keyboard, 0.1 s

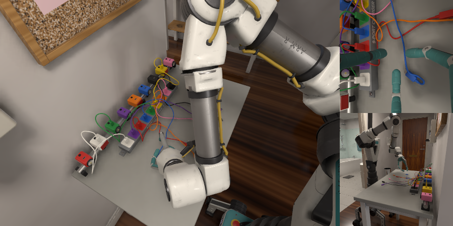R -52 614 328, -22 68 70, 20 73 -65, 35, tips 0 -24 199, 20 12 199, -20 12 200. Base. Camera 681, -3 79 62, 100 4 0

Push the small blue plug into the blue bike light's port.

> a5 f6 s4 x1
